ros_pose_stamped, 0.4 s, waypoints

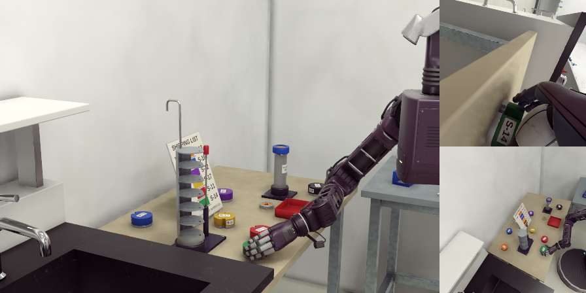R 486 47 20, 83 -28 -48, 32 95 0, 81, tips 12 -10 103, 18 89 104, 3 90 106, -11 90 103, -23 88 86. Base. Camera 391 1507 678, 13 -96 -24, -99 -14 0
pose: {position: {x: 0.4856, y: 0.0467, z: 0.0199}, orientation: {x: 0.142, y: 0.849, z: -0.083, w: 0.501}}
gripper: {position: 0.0806}
thumb: {thumb_x: 0.0123, thumb_y: -0.0104, thumb_z: 0.1032}
index: {index_x: 0.0181, index_y: 0.0887, index_z: 0.1044}
middle: {middle_x: 0.0035, middle_y: 0.0898, middle_z: 0.1056}
ring: {ring_x: -0.0105, ring_y: 0.0902, ring_z: 0.1026}
little: {little_x: -0.0235, little_y: 0.0880, little_z: 0.0857}
base: {forward: 0.0000, left: 0.0000, turn_left: 0.000}

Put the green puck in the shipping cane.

pose: {position: {x: 0.4853, y: 0.0466, z: 0.0197}, orientation: {x: 0.142, y: 0.849, z: -0.083, w: 0.501}}
gripper: {position: 0.0586}
thumb: {thumb_x: 0.0123, thumb_y: -0.0001, thumb_z: 0.1049}
index: {index_x: 0.0175, index_y: 0.0739, index_z: 0.1059}
middle: {middle_x: 0.0030, middle_y: 0.0756, middle_z: 0.1055}
ring: {ring_x: -0.0105, ring_y: 0.0740, ring_z: 0.1022}
little: {little_x: -0.0236, little_y: 0.0754, little_z: 0.0909}
base: {forward: -0.0001, left: 0.0001, turn_left: 0.000}
